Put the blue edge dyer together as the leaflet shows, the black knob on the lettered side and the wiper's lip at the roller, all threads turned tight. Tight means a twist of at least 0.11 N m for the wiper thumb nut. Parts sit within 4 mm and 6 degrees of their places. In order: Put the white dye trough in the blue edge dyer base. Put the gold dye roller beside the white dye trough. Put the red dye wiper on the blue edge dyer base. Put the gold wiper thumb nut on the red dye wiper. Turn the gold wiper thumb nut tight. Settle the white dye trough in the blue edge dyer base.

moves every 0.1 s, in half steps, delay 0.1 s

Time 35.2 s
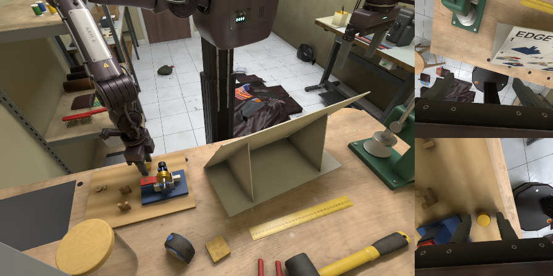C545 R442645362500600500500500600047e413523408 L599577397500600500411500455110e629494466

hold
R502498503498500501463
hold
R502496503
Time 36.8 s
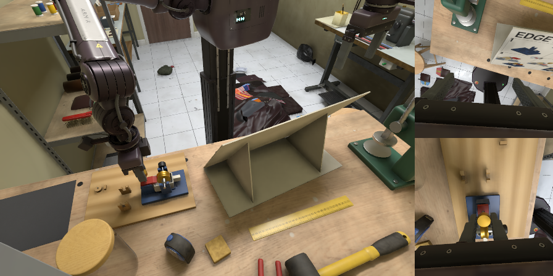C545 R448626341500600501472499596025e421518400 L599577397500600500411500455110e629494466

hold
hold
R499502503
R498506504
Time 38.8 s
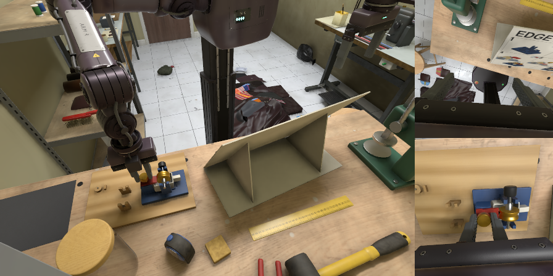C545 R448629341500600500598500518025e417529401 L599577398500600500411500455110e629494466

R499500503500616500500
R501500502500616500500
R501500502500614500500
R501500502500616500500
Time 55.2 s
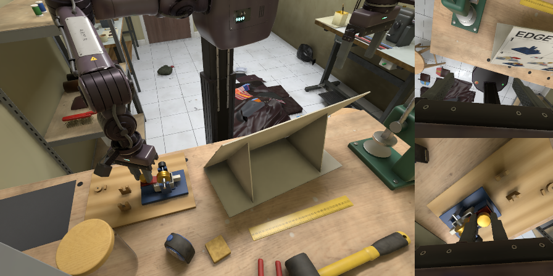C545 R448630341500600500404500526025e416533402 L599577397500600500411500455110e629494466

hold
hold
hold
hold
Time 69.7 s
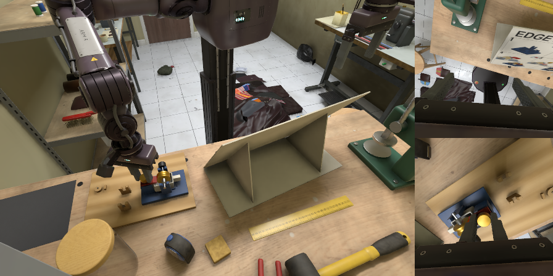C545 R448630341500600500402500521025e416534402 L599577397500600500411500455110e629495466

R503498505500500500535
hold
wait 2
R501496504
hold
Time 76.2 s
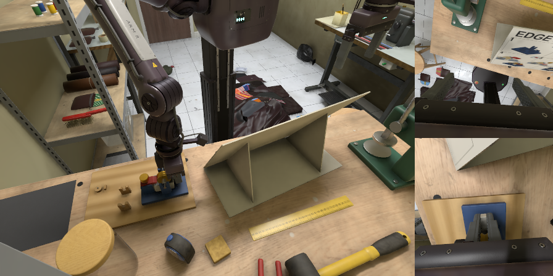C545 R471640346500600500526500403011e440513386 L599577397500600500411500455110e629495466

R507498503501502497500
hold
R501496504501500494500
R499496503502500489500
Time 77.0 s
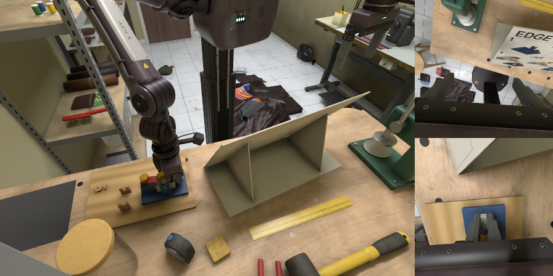C545 R471639347509600502524500403011e435514388 L599577397500600500411500455110e629495466

hold
R502498503500500500521
hold
hold
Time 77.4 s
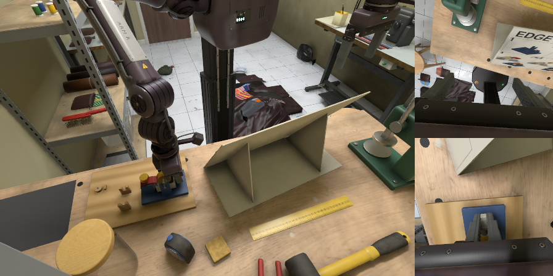C545 R472640346509600502524500403011e435514388 L599577397500600500411500455110e629495466

hold
hold
hold
R499494503
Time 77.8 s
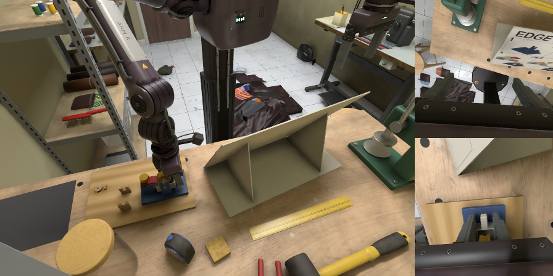C545 R471640347509600503524500403032e435514388 L599577397500600500411500455110e629495466

R499480503
R499460503
R499436503
R499416503
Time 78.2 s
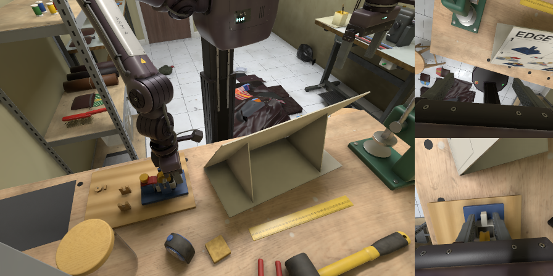C545 R471635346509600502524500403032e434512390 L599577397500600500411500455110e629495466

R499406503499500506500
R498404504498500511500e515444526
R498416504497500514500e523446521
R498434501498500511500
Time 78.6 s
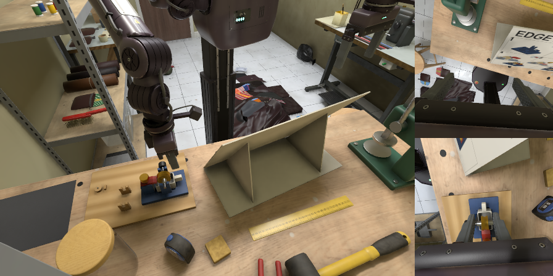C545 R471613346504600501524499403032e433499399 L599577398500600500411500455110e629494466

R499464503500500507500
R499488503
R499498503
hold
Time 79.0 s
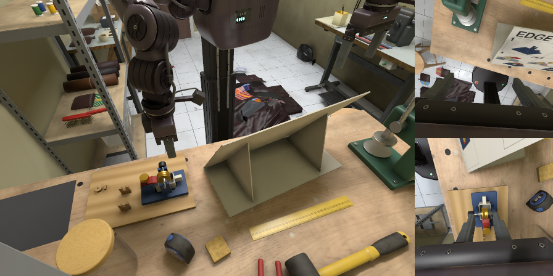C545 R471607347500600500524500403032e435497401 L599577398500600500411500455110e629495466

hold
hold
hold
hold
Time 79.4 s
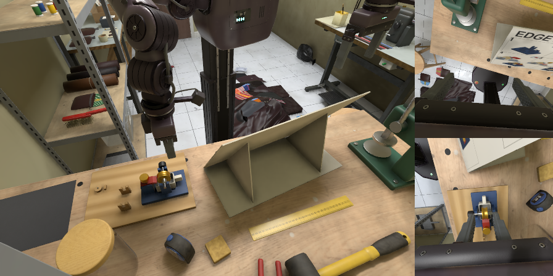C545 R471607346500600500524500403032e435497400 L599577397500600500411500455110e629494466

hold
hold
hold
hold
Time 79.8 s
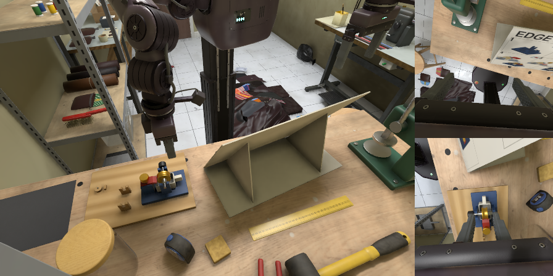C545 R471607346500600500524500403032e435497400 L599577397500600500411500455110e629494466

hold
hold
hold
hold
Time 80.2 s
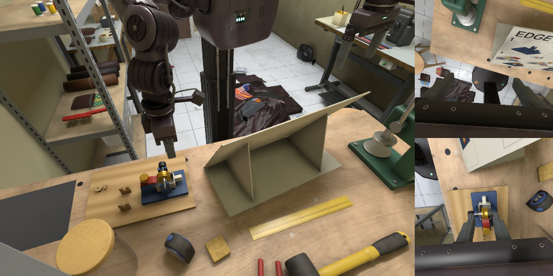C545 R471607346500600500524500403032e435497400 L599577397500600500411500455110e629494466

done
